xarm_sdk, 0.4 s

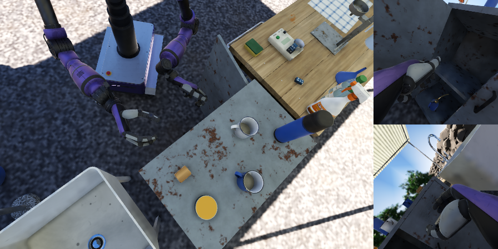R 854 367 789, 2 100 0, 100 -2 -1, 66, tips 27 36 217, 37 128 219, 7 128 219, -22 129 213, -48 132 191. L 614 580 530, 81 23 -54, 28 -96 0, 0, tips 112 -168 139, 41 -140 183, 8 -147 194, -23 -137 185, -41 -65 95. Camera 1107 442 1710, -30 10 -95, -8 99 13
right.set_servo_cartesian([854.2, 367.4, 788.7, -90.4, -89.6, -0.6])
right.set_gripper_position(334)
right.move_thumb(26.6, 35.8, 217.3)
right.move_index(36.5, 128.1, 219.3)
right.move_middle(7.2, 127.8, 219.0)
right.move_ring(-21.7, 129.1, 212.8)
right.move_little(-48.3, 132.3, 191.0)
left.set_servo_cartesian([614.3, 579.9, 530.4, 179.8, -57.3, 16.2])
left.set_gripper_position(0)
left.move_thumb(112.3, -167.6, 139.2)
left.move_index(40.6, -140.4, 183.2)
left.move_middle(8.4, -147.2, 194.3)
left.move_ring(-23.4, -136.7, 184.7)
left.move_little(-41.5, -64.7, 94.7)

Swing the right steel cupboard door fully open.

right.set_servo_cartesian([853.5, 367.8, 750.5, -97.7, -89.5, 6.7])
right.set_gripper_position(335)
right.move_thumb(26.7, 35.6, 217.3)
right.move_ring(-21.7, 129.0, 212.8)
right.move_little(-48.2, 132.8, 191.0)
left.set_servo_cartesian([613.8, 580.0, 491.9, 179.8, -57.5, 16.2])
left.move_index(40.4, -140.3, 183.1)
left.move_middle(8.4, -147.1, 194.2)
left.move_ring(-23.4, -136.0, 185.3)
